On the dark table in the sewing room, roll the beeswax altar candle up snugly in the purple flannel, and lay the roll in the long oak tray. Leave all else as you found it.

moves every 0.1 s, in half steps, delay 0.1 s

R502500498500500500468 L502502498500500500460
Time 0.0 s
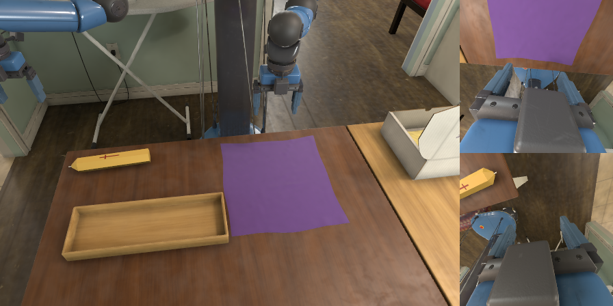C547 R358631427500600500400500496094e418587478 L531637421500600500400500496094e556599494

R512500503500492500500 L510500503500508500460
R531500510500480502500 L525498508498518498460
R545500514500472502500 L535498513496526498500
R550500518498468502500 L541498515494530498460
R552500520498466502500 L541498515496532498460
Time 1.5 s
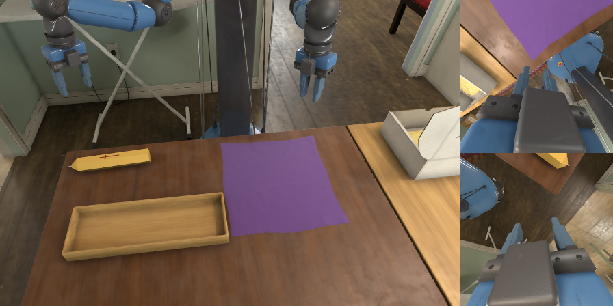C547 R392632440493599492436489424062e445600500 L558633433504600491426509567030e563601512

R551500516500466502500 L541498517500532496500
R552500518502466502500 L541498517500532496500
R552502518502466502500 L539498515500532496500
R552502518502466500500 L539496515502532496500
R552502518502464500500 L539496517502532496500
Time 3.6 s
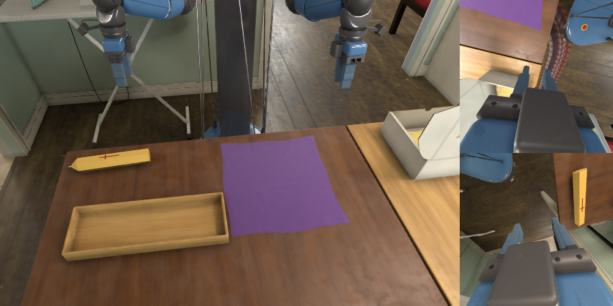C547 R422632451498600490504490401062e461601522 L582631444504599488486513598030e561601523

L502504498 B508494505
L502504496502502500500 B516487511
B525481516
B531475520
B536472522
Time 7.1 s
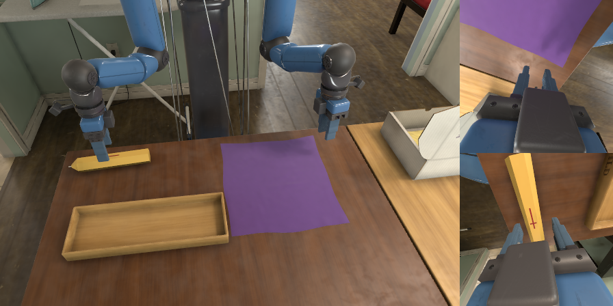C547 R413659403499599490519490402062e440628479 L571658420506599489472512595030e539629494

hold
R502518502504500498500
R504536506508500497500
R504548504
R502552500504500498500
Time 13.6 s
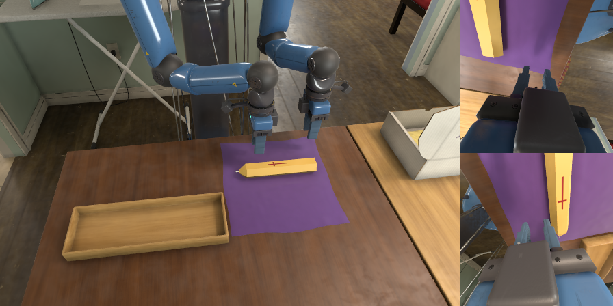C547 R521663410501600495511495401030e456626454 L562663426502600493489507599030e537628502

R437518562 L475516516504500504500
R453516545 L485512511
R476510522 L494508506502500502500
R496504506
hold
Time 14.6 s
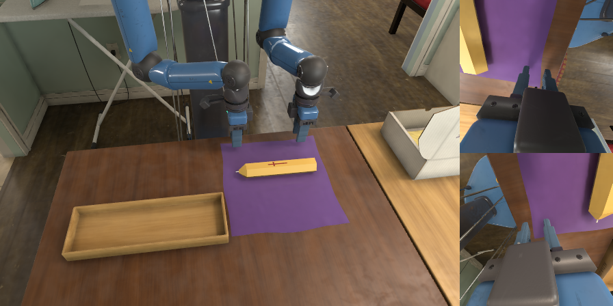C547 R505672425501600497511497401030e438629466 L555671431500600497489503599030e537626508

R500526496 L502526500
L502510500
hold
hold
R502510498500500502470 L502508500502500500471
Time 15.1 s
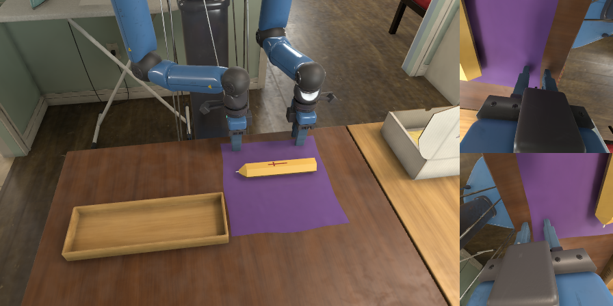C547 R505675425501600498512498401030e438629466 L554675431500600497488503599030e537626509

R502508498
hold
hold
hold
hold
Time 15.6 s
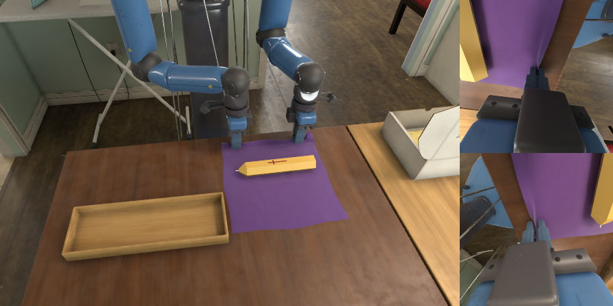C547 R505675425500600497511497401005e438629466 L554675431501600497488503599002e537626509

hold
hold
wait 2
R503490488498500500500 L505490490498500500500
R504470474494500500500 L506470476494500500500
R507450454490500499500 L507450456490500499500
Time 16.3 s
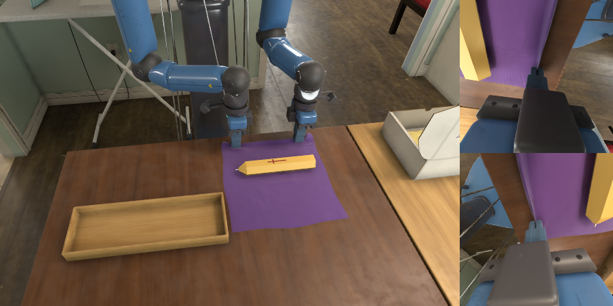C547 R505673423501600496512496401002e438629466 L555673429501600496488504599002e537626508

R511440437488500499500 L508442438490500499500
R514448421490500499500 L511450425492500499500
R515464409494500500500 L512464413494500500500
R513486405 L513486409496500500500
R513504409 L512504411
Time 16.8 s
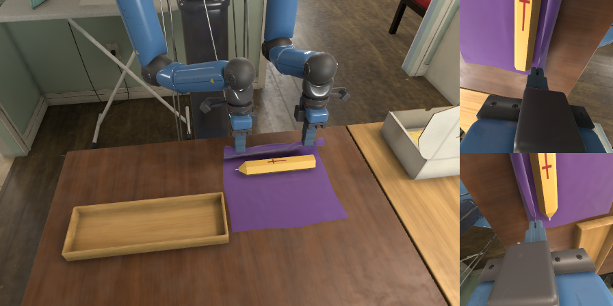C547 R508660403502599488512488401002e448628459 L557660410502599488488512599002e541629493

R512522419508500503500 L512522423508500503500
R511532431516500503500 L511532435516500503500
R508534446516500501500 L508534448516500501500
R507530460510500501514 L507530462512500501514
R506518478506500500500 L503518480506500500500
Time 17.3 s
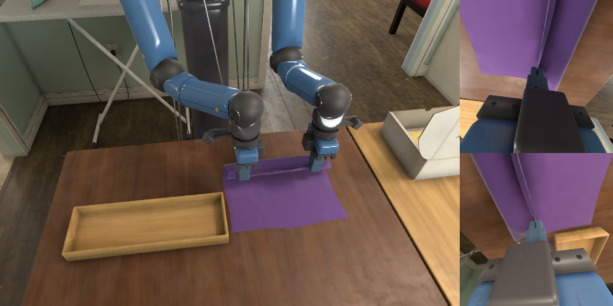C547 R510666384500600499512499401002e458623444 L559666392500600499488501599002e545627470

R503506492 L502506494
hold
hold
hold
hold
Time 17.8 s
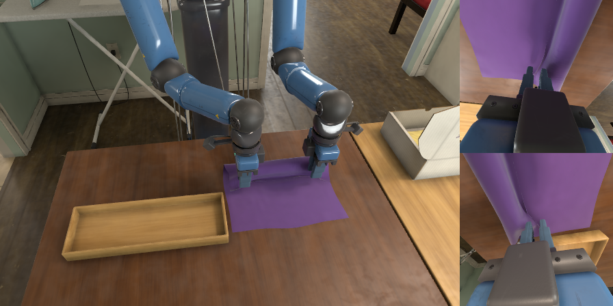C547 R510667383500600500512500401016e459622441 L559667391500600500488500599016e546626467

hold
hold
hold
R505482492494500500514 L503480490494500500514
R506464478488500499500 L506462474488500499500
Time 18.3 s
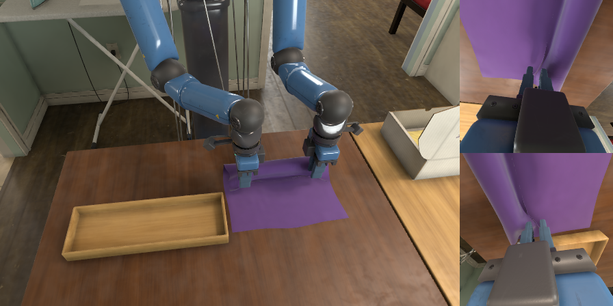C547 R510667383500600500512500401016e459622441 L559667391500600500488500599016e546626467

R508470446494500500500 L510472443494500500500
R510488417504500500500 L512492411504500500500
R513504401508500501500 L514506393508500503500
R513512399508500503500 L514512395510500503500
R512510417508500503500 L512510413508500501500
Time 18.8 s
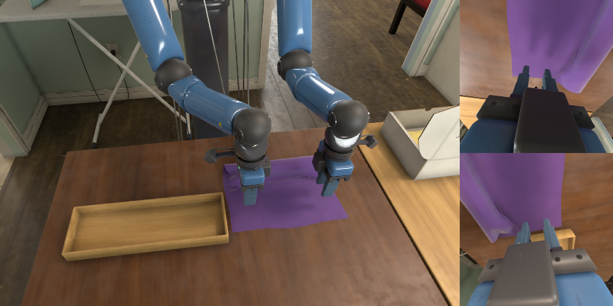C547 R512662364500600499512499401030e465616430 L562662370500600499488501599030e549621451

R508506440506500500500 L509508434504500500500
R504504470 L504504466502500500500
R503502490
hold
hold
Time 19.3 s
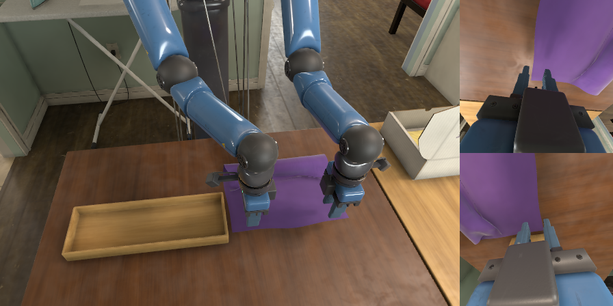C547 R513663353500600503512503401030e470606417 L563663359500600503488497599030e551612435

hold
hold
L502504496
R504502498
L502504498
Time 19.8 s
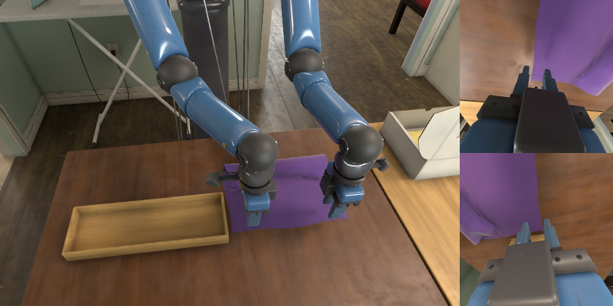C547 R513663353500600503512503401030e470606418 L563663359500600503488497599030e551612435

hold
hold
hold
R502518496 L502516498
R500532496 L502530500
R500540496 L502540500
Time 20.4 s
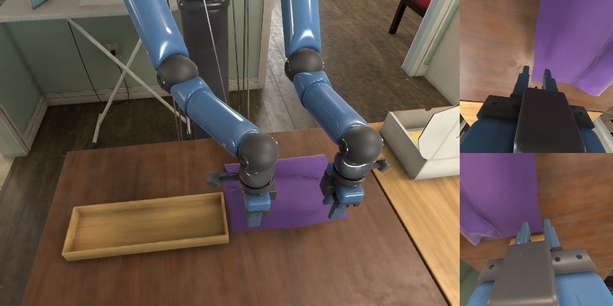C547 R513665353500600503512503401030e470606417 L563665359500600503488497599030e551612435

R502542496 L502542500
R502542494 L500540500
R500536496 L500534500
R500520496 L502520500
hold
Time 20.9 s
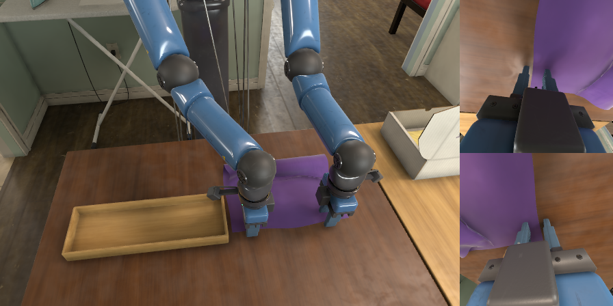C547 R513675353500600503512503401030e470605416 L563675359500600503488497599030e551612436

R502510498500500500470 L502508498500500500470
hold
hold
hold
R502510496
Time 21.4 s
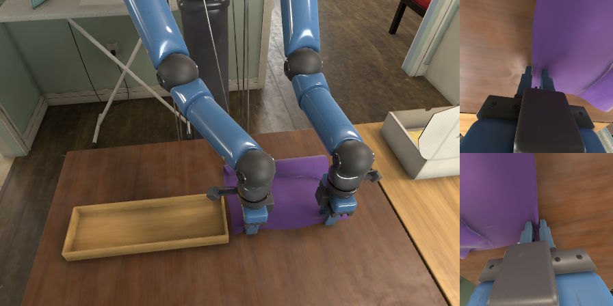C547 R513675353500600503512503401009e470605416 L563675360500600503488497599014e551612436

hold
hold
hold
R499488510 L501488510
R498466526498500500500 L500464526
R497440542 L497440544498500500500
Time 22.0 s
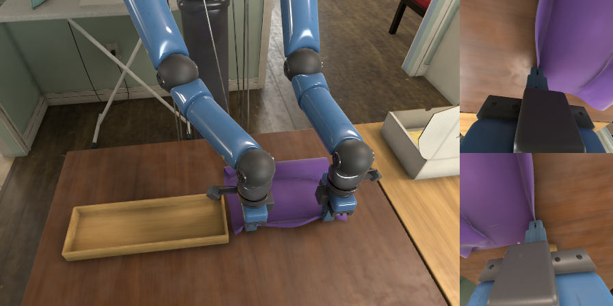C547 R513674354500600503512502401002e470606418 L562673360500600502488498599002e550613437

R496426560496500502500 L494426560496500500500
R493434576492500501500 L493436576492500499500
R492452588488500499500 L492454588488500499500
R489470593484500499500 L491472594484500499500
R489484597484500499500 L491486596484500499500
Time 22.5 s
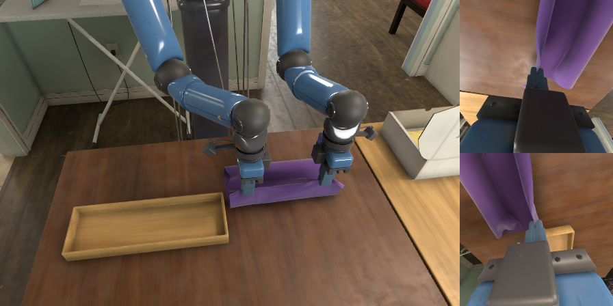C547 R511657371501600495512495401002e463618434 L560657378501600495488505599002e548623456

R489498599486500499500 L491498598486500499500
R491508598488500499500 L491508596488500499500
R491520592500500500500 L491520592500500500500
R492532584514500501500 L492532586512500501500
R492542578520500503500 L494542578518500501500
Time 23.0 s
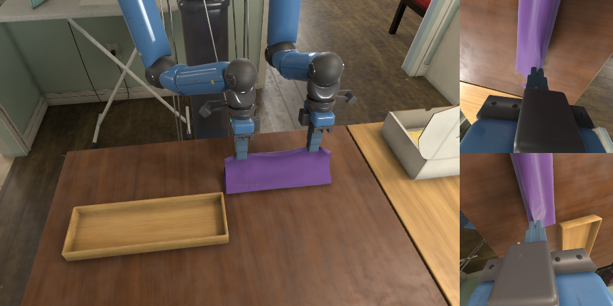C547 R508657398502599484512484402002e451627455 L557656405502599484488516598002e542629486

R493546574518500503500 L495546572520500503500
R495542564516500501500 L495542564516500503500
R496532552514500501514 L496534554512500501514
R498518530 L498520530508500501500
R499508508 L501508508
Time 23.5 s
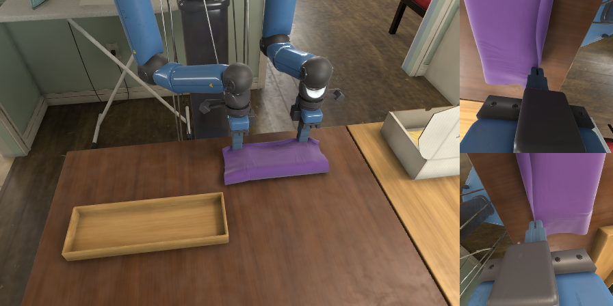C547 R506666415500600498512498401002e444628462 L555666423500600498488502599002e539628500

hold
hold
hold
hold
hold
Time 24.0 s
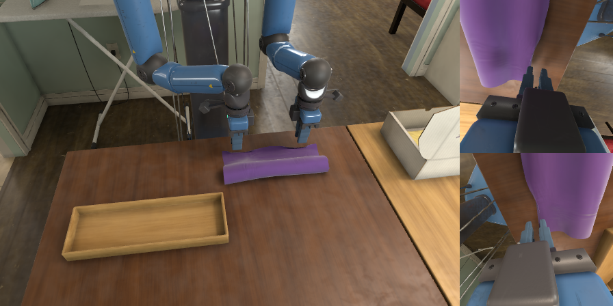C547 R505668418500600500512500401016e443629462 L555667425500600500488500599016e539628500

hold
hold
R502500500 L502500498
hold
hold
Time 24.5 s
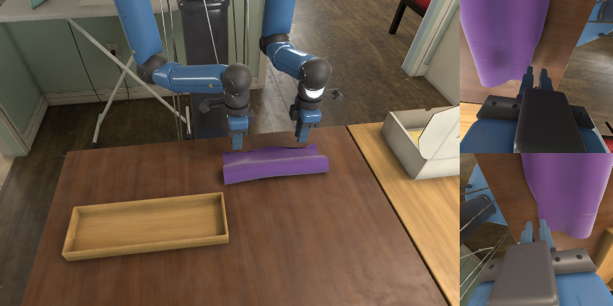C547 R505667418500600500512500401016e443629462 L555667425500600500488500599016e539628500

hold
R502482496488500499540 L502482496488500499540
R505464490478500498540 L501464492478500498540
R514464477480500499540 L496464476480500499540
R527474460488500499540 L493476451488500497540
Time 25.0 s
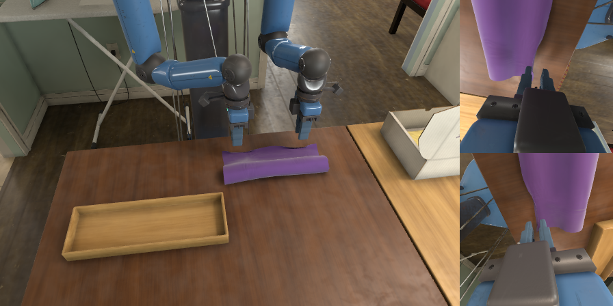C547 R506662417501599490512490401016e442629463 L554662424501600490488510599028e538627504

R543488433498500500540 L490490421496500500534
R550500413504500500540 L487502403504500502500
R546504421506500500529 L486506411506500500500
R536504442504500500500 L489504433504500500500
R520502471 L494500468
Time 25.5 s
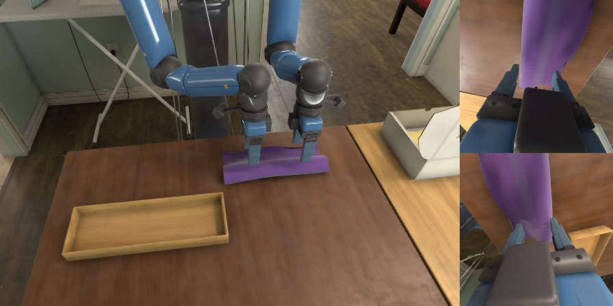C547 R515660400501599489512489401056e455626453 L551660405502599489488511599070e542629486

R507500492
L502500502
hold
hold
L502504496
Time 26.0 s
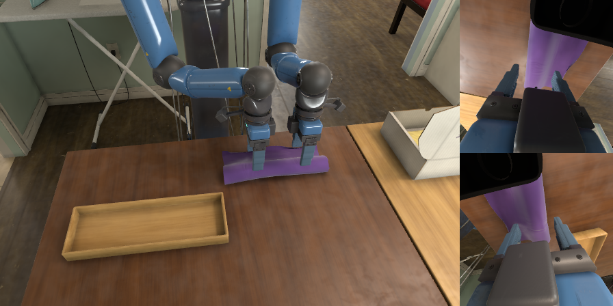C547 R518660397501599489512489401070e458624450 L550659401501599489488511599070e543629481

hold
hold
hold
hold
R502516498502500500500 L502518498504500500500
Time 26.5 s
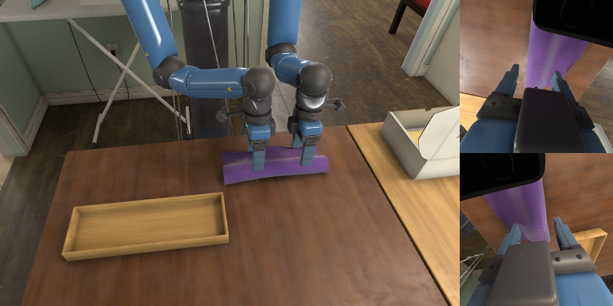C547 R518660397501599489512489401070e458624450 L550660401501599489488511599070e543629481

R502534496506500500500 L502534496506500500500
R502544494508498501500 L504544496506498500500
R504546494506498500500 L504548496506498502500
R504544494506498502500 L502546496506498502500
R504538494506498502500 L502538496506498500500
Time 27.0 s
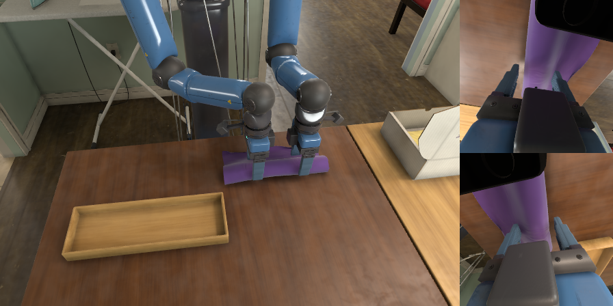C547 R518670396501600495513494401070e458624449 L550670400500600495487505599070e543629481

R502522496 L502522498
R502508498 L502508498
hold
R502502500500500500460 L502502498500500500460
hold
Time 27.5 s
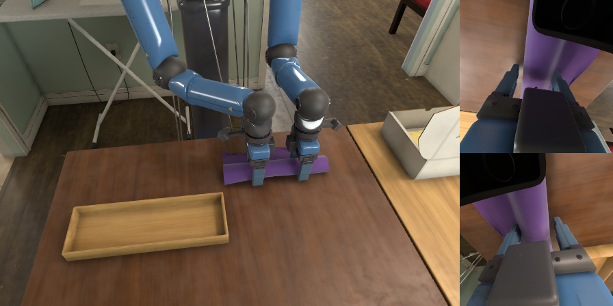C547 R518673396500600497514497401070e459624448 L550673400501600497486503599070e543629480

L502502498
hold
hold
hold
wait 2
R493476491496500500500 L493478491494500500500
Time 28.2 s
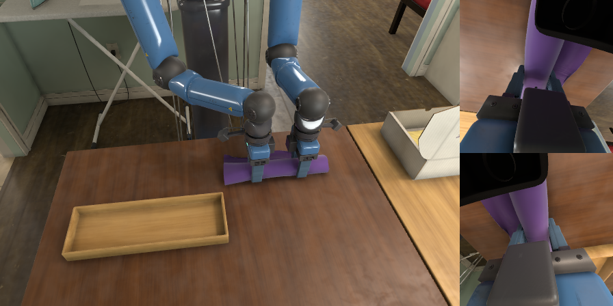C547 R518673396500600497514497401046e458624448 L550673400501600497486503599047e543629480

R483450483490500497500 L483452483490500499500
R472430476484500497500 L472428476484500499500
R458418469480500499500 L460418469482500499500
R445426458484500499500 L445426458484500497500
R431444449490500499500 L432444447488502497500
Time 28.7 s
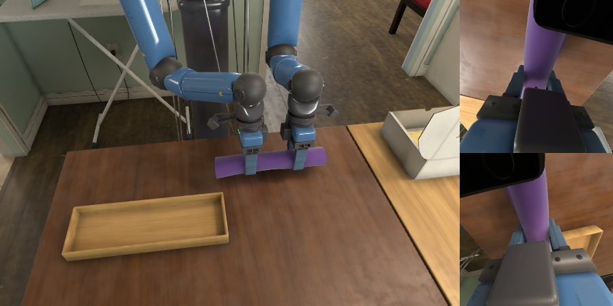C547 R511659391502599485513485402046e455625450 L544659395502599486486514598047e542628478

R422464442494500500500 L422466440494502500500
R418480438496500502500 L418480438
R416488438498500502500 L416488438498502500500
R416490438498500500500 L414490438496502500500
R416492440 L414492438
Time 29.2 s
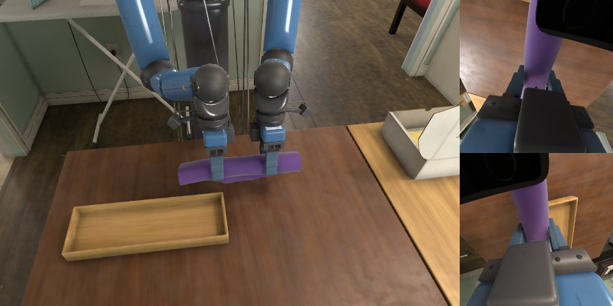C547 R490649375503598479513479403046e449626447 L522649379503598480487520597046e536625462

R414494440500500502500 L414494438500502502500
R414498438504500502500 L414498438504502502500
R416500438508500503500 L414500438508502503500
R416502438510500503500 L414502438508502503500
R416504440508500501500 L414504438508502503500
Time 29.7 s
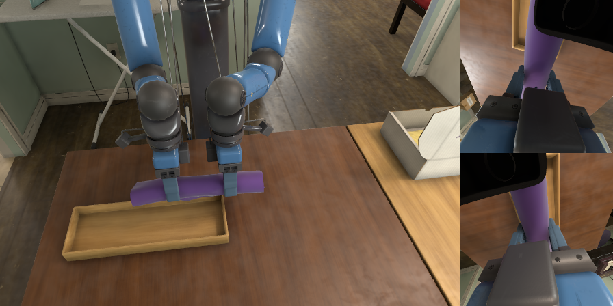C547 R465647359502598482512482402046e445624438 L498648363503598483488518598046e525615443

R418504442508500501500 L416504440508502503500
R420504442508500503500 L420502442508502503500
R433514451506500502500 L431514453
R449528462504500500500 L446528464504500502500
R467542480 L465544479
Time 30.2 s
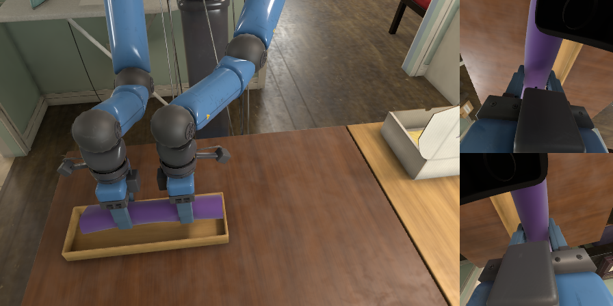C547 R442649343501599490511490401046e439618424 L475649347502599490488510599046e511595424

R488556497 L486556499498502500500
R501560516500500502500 L499560518500502500500
R502548530504500502500 L502548530506500502500
R501538536508500501500 L499540538508500503500
R499534536508500501500 L497536538508502503500
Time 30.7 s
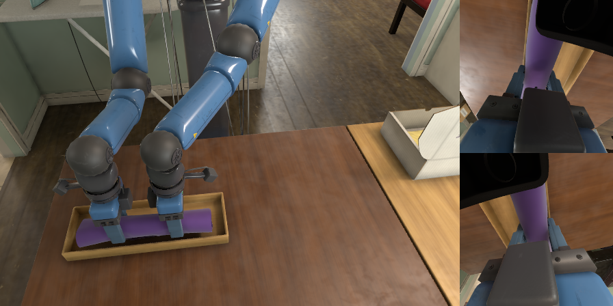C547 R437663344501600492511492401046e437620427 L470663348501600493488507599046e507589421

R500532532506500500500 L498532534
R500528526504500500512 L498526528504500500512
R501520516 L501520518502500500500
hold
R504502500
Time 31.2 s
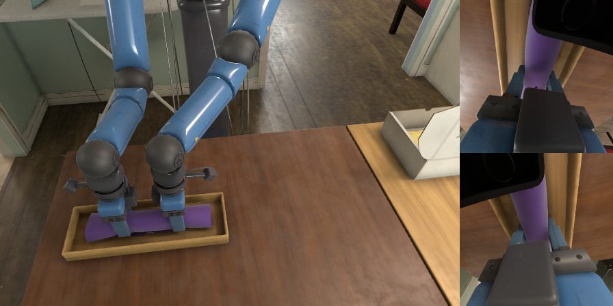C547 R436670352500600497511497401046e436622433 L469671356501600497488503599046e507595426

hold
hold
hold
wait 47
L502500500
hold
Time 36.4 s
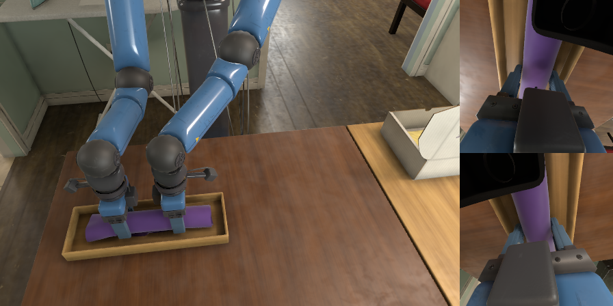C547 R436670352500600497511497401058e437622433 L469671356500600497488503599058e508595426

hold
R502498498 L502498500
R502480498498500500500 L502480500
R500456500496500500536 L502456502500500500536
R495434510494500502500 L503434512
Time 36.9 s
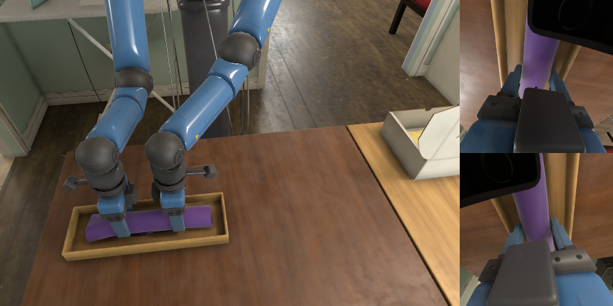C547 R436667352501600496511495401058e437622433 L469667356500600497488503599058e508596427

R490422523490500501500 L508424527498500502500
R481436543486500501500 L513436547494500506500
R470456558484500503500 L517456567491500507500
R463466570484500503500 L520466580489500507500
R460466575482500503500 L522466584489500507500
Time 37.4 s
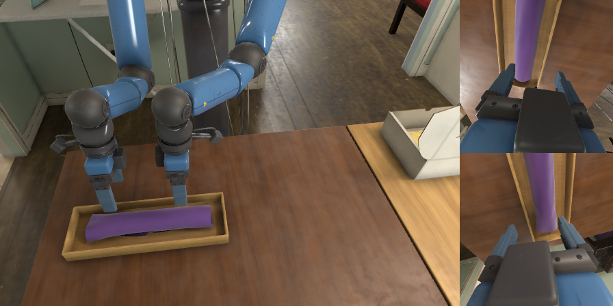C547 R430650363499599483511483402093e435626443 L471650368496599491488509599091e513609439

R467470566484500503500 L521472576492500505500
R474476550488500503500 L516478559494500504500
R486488529492500503500 L510488535496500502500
hold
hold
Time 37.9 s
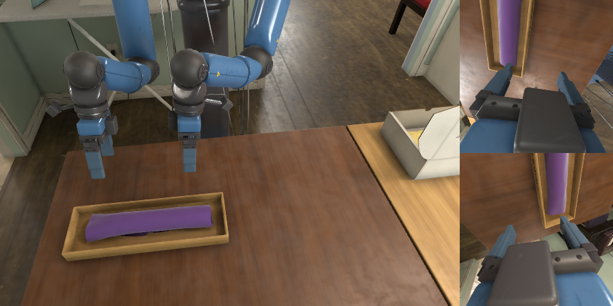C547 R423644378497596470512471405094e435629462 L475644384492598483487516598094e520620454

L502504498
hold
R502500500
hold
hold
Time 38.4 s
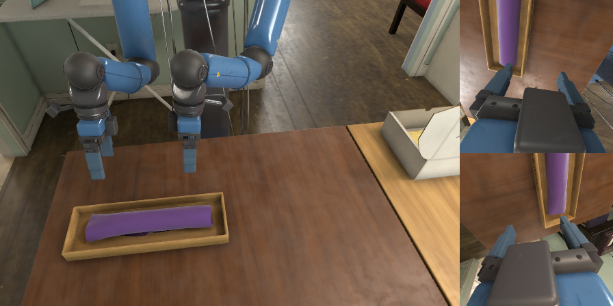C547 R423644377497596471512471405094e435629462 L475644384493598483487516598094e520620455

hold
hold
hold
hold
hold
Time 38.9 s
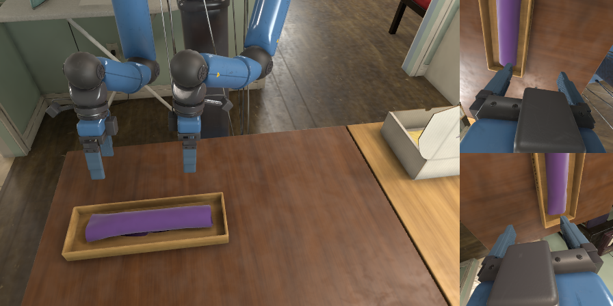C547 R423644377497596471512471405094e435629462 L475644384493598483488516598094e520620455

hold
hold
hold
hold
hold
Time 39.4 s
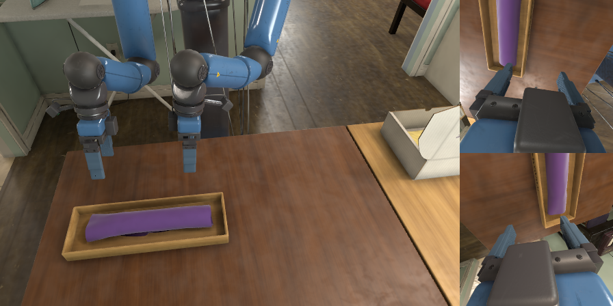C547 R423644377497596471512471405094e435629462 L475644384493598483488516598094e520620455

done
